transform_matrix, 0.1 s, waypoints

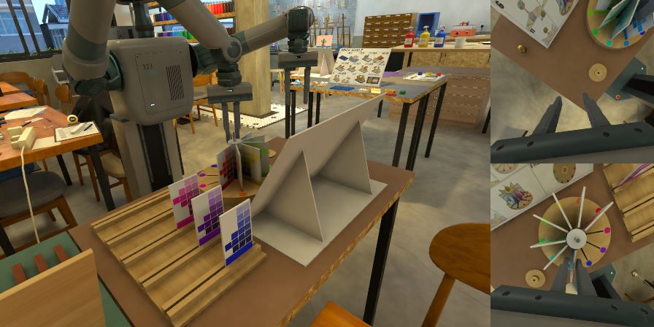R 470 9 128, 0 -1 -100, -60 -80 1, 18. L 503 305 190, 0 0 -100, -72 -70 0, 52. Base. Camera 1090 -546 431, -65 63 -43, 71 70 -6
right matrix: 0.800 -0.600 -0.003 0.470 -0.600 -0.800 -0.006 0.009 0.001 0.007 -1.000 0.128; gripper: 0.018
left matrix: 0.698 -0.716 -0.002 0.503 -0.716 -0.698 0.000 0.305 -0.002 0.001 -1.000 0.190; gripper: 0.052
base: 0.000 0.000 0.000

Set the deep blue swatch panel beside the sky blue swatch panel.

right matrix: 0.808 -0.590 0.001 0.471 -0.590 -0.808 -0.004 0.008 0.003 0.002 -1.000 0.140
left matrix: 0.698 -0.716 -0.002 0.503 -0.716 -0.698 -0.005 0.304 0.002 0.004 -1.000 0.190
